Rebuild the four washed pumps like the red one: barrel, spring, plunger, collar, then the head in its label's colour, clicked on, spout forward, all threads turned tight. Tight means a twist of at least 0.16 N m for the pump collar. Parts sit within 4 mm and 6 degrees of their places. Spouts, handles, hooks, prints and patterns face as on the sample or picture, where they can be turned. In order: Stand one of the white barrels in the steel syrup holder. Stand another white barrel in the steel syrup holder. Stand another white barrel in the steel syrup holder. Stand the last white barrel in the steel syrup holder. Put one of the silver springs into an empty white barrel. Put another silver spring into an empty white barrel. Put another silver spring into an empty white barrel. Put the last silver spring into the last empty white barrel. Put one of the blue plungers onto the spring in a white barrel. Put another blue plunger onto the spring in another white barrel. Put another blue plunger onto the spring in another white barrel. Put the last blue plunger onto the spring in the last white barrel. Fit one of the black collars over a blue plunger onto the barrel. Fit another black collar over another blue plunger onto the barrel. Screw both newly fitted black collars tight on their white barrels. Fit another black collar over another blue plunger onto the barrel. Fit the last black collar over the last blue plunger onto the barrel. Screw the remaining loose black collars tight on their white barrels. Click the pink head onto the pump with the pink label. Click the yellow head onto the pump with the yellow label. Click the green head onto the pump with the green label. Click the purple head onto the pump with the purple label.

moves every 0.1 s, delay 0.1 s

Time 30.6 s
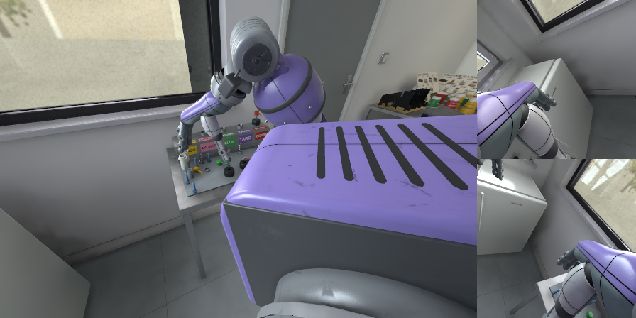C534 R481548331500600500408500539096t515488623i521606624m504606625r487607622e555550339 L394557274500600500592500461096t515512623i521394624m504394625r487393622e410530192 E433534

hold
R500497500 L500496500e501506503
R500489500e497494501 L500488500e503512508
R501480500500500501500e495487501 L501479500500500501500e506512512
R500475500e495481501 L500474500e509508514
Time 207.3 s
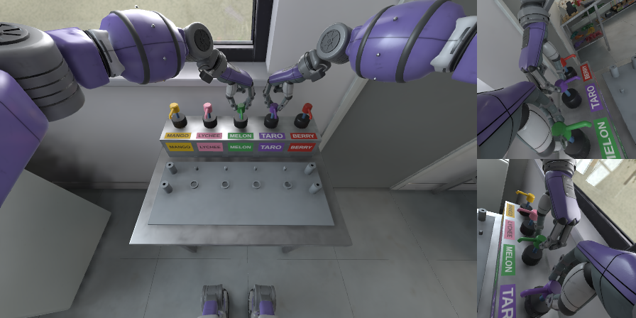C555 R531586366496600498419498559019t515529624i524564625m507564625r490543556e589518294 L503586367504600503406505466020t515472624i524437626m506438625r490457556e432526303 E500555

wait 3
R500502500 L500502500
hold
hold
R501502500t502515496i499492498m499493497 Lt501488497i499506498m500505498
Rt500500501i500499500m500499500 Lt500501500i500501500m500501500
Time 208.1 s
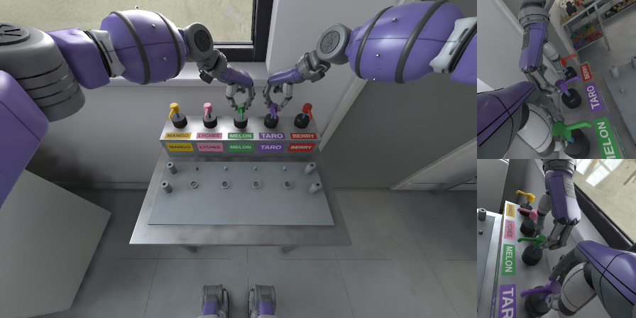C555 R531586367496600498419498559019t515529624i524564625m506564625r490543556e589518294 L503586367504600503406505466020t515472624i524437626m506437625r490457556e432526303 E500555

Rt500499500i500501500m500501500 Li500499500m500499500
Rt500499499i500502500m500502500 Lt500501500i500498500m500498500
R500502500t500499499i500503500m500502500 Lt500501500i500497500m500498500
Rt500498500i500503500m500503500 Lt500502500i500497500m500497500
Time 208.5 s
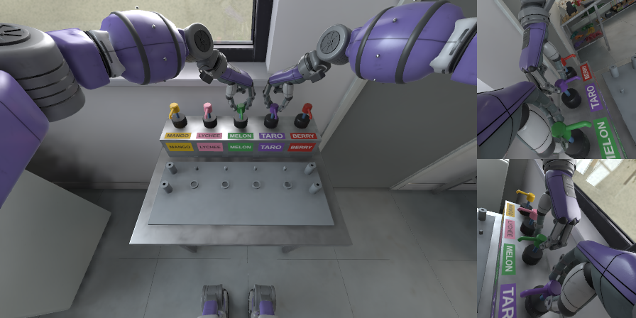C555 R531586366496600497419498559024t515526624i525566625m506566625r490543556e589518294 L503587367504600502406505466025t515475624i524435626m506435625r490457556e432526303 E500555

Rt500492500i500508500m500508500r500499503 Lt500507500i500491500m500492500r500501504
Rt500491500i499509500m500510500r500499505 Lt500509500i500489500m500489500r500502506
Rt500493500i499507500r500499505 Lt500506500r500503507
Rr500499505 Lr500501505
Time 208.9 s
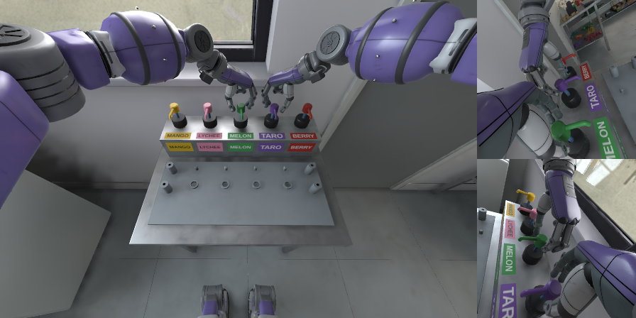C555 R531586366496600497419498559042t515518624i524575625m506576625r490542561e589518294 L503587367504600502406505466043t514483624i524424626m506425625r490459562e432526303 E500555

Rr500499505 Lr500500504
Ri500501500
R500498500 L500498500
R500495500 L500495500
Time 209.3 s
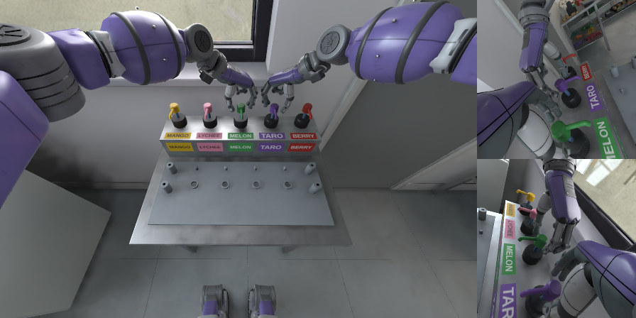C555 R531586366496600497419498559045t515517624i524577625m506577625r490541566e589518294 L503586367504600502406505466045t514483624i524423626m506423625r490459566e432526303 E500555

R500490500e500492499 L500489500
R500484500e499487499 L500483499
R504478496500501500500e506483493 L496477495500498500500
R511474488500505499500 L488474489500494501500
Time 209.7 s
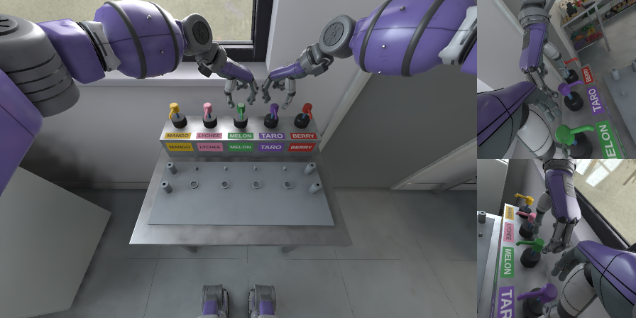C555 R532579365496600498420498560045t515517624i524577625m506577625r490541566e590513292 L502579365504600503407505465045t514483624i524423626m506423625r490459566e431522302 E500555

R519474480500509499500 L480475481499491502500e471468487
R524474475501511499500 L476474475498488502500
R525480473501511498500e528483471 L475479474498488502500
R524483475500510498500e529494470 L476483476498489502500
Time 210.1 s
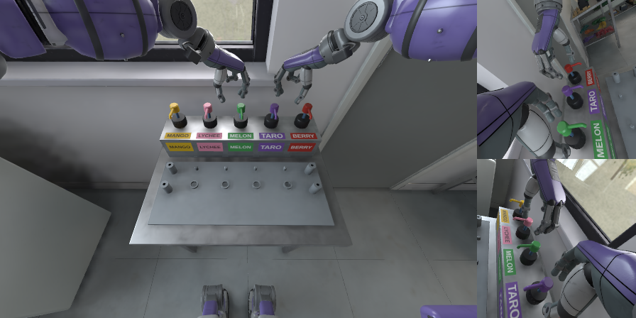C555 R542569356498600500430499571045t515517624i524577625m506577625r490541566e600504282 L492569356501600502413502450045t514483624i524423626m506423625r490459566e418509296 E500555

R520487480500508499500e523500476 L480487480498492501500
R517491484500506499500e518501480 L484490484498494501500
R511494489500504499500e512503487 L489493489499496501500
R507496493e508505492 L493497493
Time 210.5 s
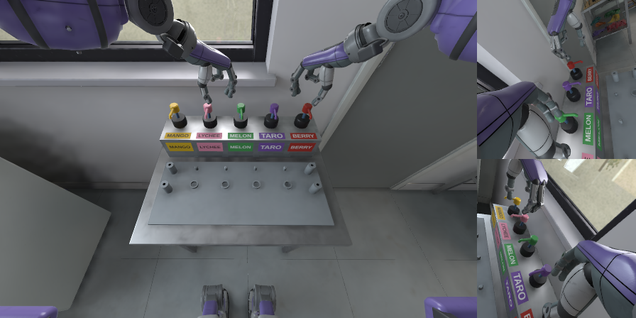C555 R548566350499600500436499577045t515517624i524577625m506577625r490541566e608504274 L487565350500600500418500443045t514483624i524423626m506423625r490459566e411503290 E500555

Re504505497 L496499497
R501499499
hold
hold
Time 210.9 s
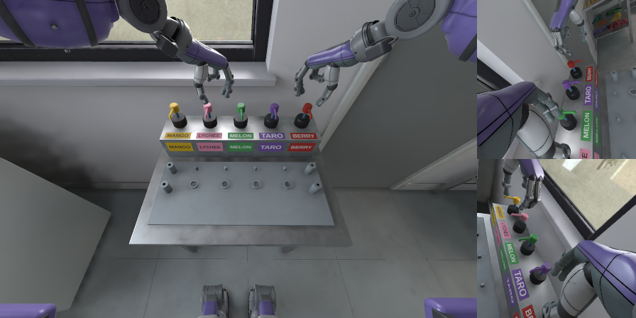C555 R548565349500600500436500577045t515517624i524577625m506577625r490541566e609505272 L485565349500600500418500443045t514483624i524423626m506423625r490459566e410502289 E500555

L500501500
hold
hold
hold
hold
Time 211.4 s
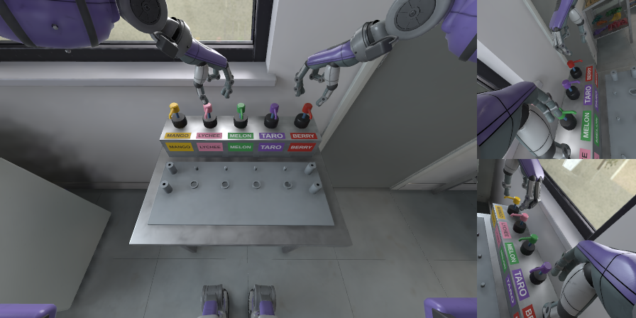C555 R548565349500600500436500577045t515517624i524577625m506577625r490541566e609505272 L485565349500600500418500443045t514483624i524423626m506423625r490459566e410502289 E500555

hold
hold
hold
hold
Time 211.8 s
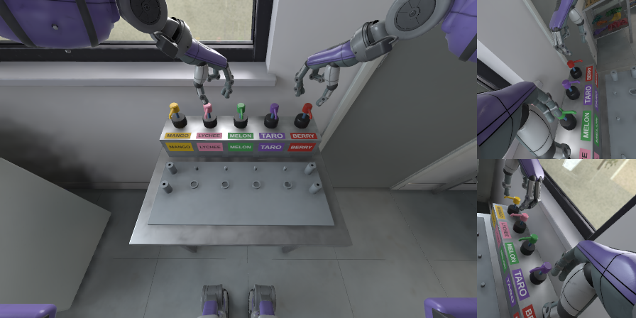C555 R548565349500600500436500577045t515517624i524577625m506577625r490541566e609505272 L485565349500600500418500443045t514483624i524423626m506423625r490459566e410502289 E500555

done
